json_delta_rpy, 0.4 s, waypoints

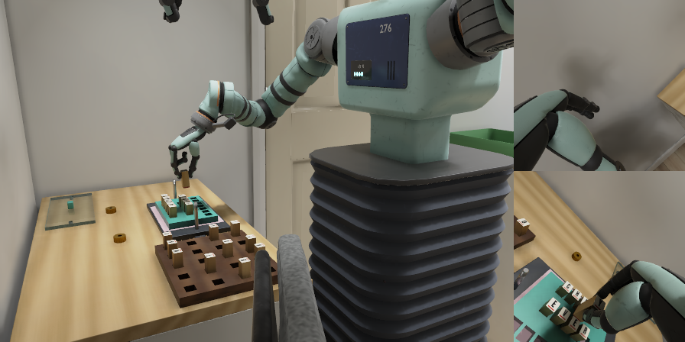R 423 -248 102, 0 0 -100, 100 -4 0, 3, tips 13 29 104, 13 53 105, 5 37 53. L 498 266 402, 0 0 -100, -100 0 0, 81, tips 13 10 103, 18 -89 104, 3 -90 105. Base. Camera 638 671 350, -39 -89 -25, -92 40 -1

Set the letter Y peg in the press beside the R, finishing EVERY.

{"right": {"position": {"x": 2.4, "y": -57.7, "z": -35.8}, "rotation": {"roll": -0.2, "pitch": 0.0, "yaw": -0.1}, "grip": 0.00, "thumb": {"thumb_x": 1.2, "thumb_y": 11.6, "thumb_z": -4.7}, "index": {"index_x": 1.9, "index_y": -12.4, "index_z": -3.9}, "middle": {"middle_x": 0.0, "middle_y": 0.0, "middle_z": -0.1}}, "left": {"position": {"x": -0.1, "y": -0.4, "z": 0.1}, "rotation": {"roll": 0.1, "pitch": 0.0, "yaw": 0.0}}, "base": {"forward": 0.2, "left": 0.0, "turn_left": 0.0}}
